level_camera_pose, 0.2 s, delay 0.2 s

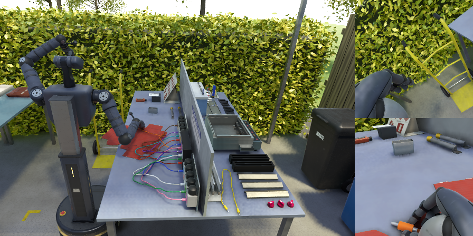R -337 1067 1901, -44 79 44, 68 -2 73, 3, tips 17 33 125, 16 60 126, 7 43 74, -10 40 66, -22 39 60. L -890 493 1993, 0 100 0, 6 0 -100, 96, tips 15 12 123, 21 -106 124, 4 -106 125, -13 -107 122, -28 -104 102. Base. Camera 1081, 2 45 89, 100 -4 0
R416767725456579544568498573003t500500500i500500500m500500500r500500500l500500500 L277623748500600500506500400096t500500500i500500500m500500500r500500500l500500500 B500500500

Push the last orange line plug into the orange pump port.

R416767725456579544569498573000t502536482i507466481m500500497r500500497l501500497 L278623748
